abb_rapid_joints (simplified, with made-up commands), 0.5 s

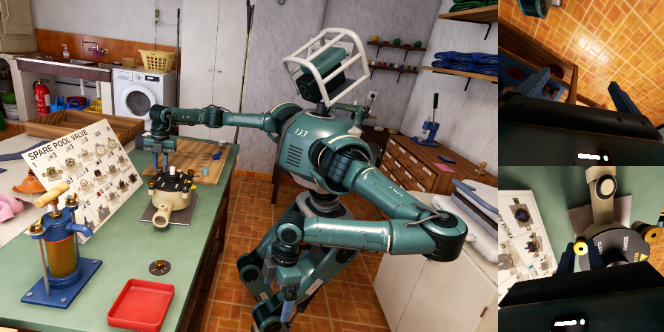R joints 84 29 -74 74 -99 100 148, 557 -168 953, 0 1 -100, -97 24 0, 23. L joints 101 100 -116 129 -101 80 -149, 281 403 853, 0 0 -100, 0 100 0, 110. Torso joints 359. Base. Camera 571 916 1437, -29 -88 -38, -96 27 12
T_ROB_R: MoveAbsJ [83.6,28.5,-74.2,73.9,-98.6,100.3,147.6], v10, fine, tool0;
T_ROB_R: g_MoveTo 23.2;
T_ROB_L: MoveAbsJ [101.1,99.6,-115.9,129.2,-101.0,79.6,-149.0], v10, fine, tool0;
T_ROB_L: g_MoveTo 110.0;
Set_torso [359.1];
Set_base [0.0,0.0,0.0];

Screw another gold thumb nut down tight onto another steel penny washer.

T_ROB_R: MoveAbsJ [83.2,28.3,-73.4,73.5,-98.9,100.8,165.0], v10, fine, tool0;
T_ROB_R: g_MoveTo 14.2;
Set_base [0.0,-0.1,0.0];
